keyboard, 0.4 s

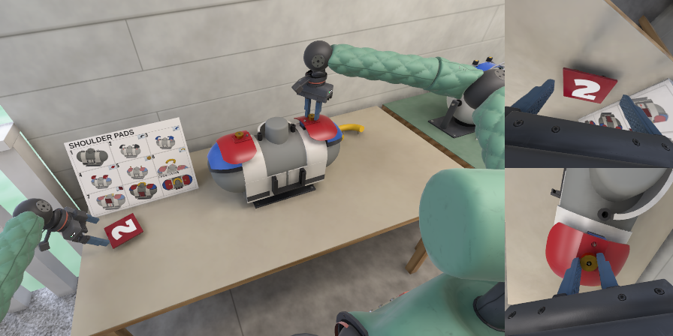R 183 532 853, 0 100 0, -77 0 64, 27. L -567 755 543, 39 87 31, -62 0 78, 110. Base. Camera 827, -4 67 74, 100 6 0

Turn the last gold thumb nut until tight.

R> w1 e26 x27 L> d14 f15 w17 k3 q1 l3
